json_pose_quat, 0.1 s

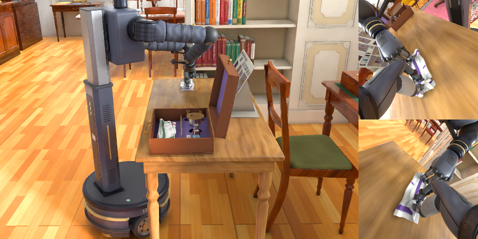R 488 38 28, 1 1 -100, 54 84 2, 0, tips 16 32 124, 24 48 125, 6 47 125, -10 43 56, -22 41 51. L 544 129 26, 0 0 -100, 54 84 0, 1, tips 15 -34 125, 24 -49 125, 7 -51 126, -10 -43 56, -22 -42 51. Base. Camera -794 -1852 742, 50 78 -39, 84 -55 -2
{"right": {"position": [0.488, 0.038, 0.028], "rotation": [0.003, 0.282, 0.959, 0.007], "gripper": 0.000, "thumb": [0.016, 0.032, 0.124], "index": [0.024, 0.048, 0.125], "middle": [0.006, 0.047, 0.125], "ring": [-0.010, 0.043, 0.056], "little": [-0.022, 0.041, 0.051]}, "left": {"position": [0.544, 0.129, 0.026], "rotation": [0.001, 0.283, 0.959, 0.000], "gripper": 0.001, "thumb": [0.015, -0.034, 0.125], "index": [0.024, -0.049, 0.125], "middle": [0.007, -0.051, 0.126], "ring": [-0.010, -0.043, 0.056], "little": [-0.022, -0.042, 0.051]}, "base": [0.000, 0.000, 0.000]}

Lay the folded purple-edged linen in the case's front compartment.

{"right": {"position": [0.488, 0.038, 0.025], "rotation": [0.006, 0.282, 0.959, 0.015], "gripper": 0.001, "thumb": [0.016, 0.044, 0.121], "index": [0.022, 0.042, 0.123], "middle": [0.006, 0.042, 0.123], "little": [-0.021, 0.041, 0.051]}, "left": {"position": [0.544, 0.129, 0.022], "rotation": [0.002, 0.283, 0.959, 0.001], "gripper": 0.000, "thumb": [0.016, -0.047, 0.121], "index": [0.022, -0.043, 0.123], "middle": [0.005, -0.046, 0.123], "little": [-0.021, -0.041, 0.051]}}
